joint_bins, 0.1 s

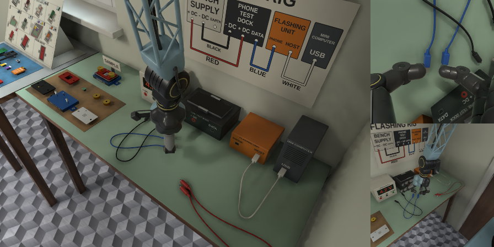R joints 20 45 16 121 -7 9 -54, 630 -14 46, 13 16 -98, 61 77 21, 20, tips 0 -22 158, 30 119 162, 0 21 160, -30 125 157. Torso joints 579. Camera 248 -457 676, 52 50 -69, 71 -70 3

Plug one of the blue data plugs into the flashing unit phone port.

127 129 128 128 128 127 128 33 128 128 128 128 128 128 128 128 128 128 128 128 128
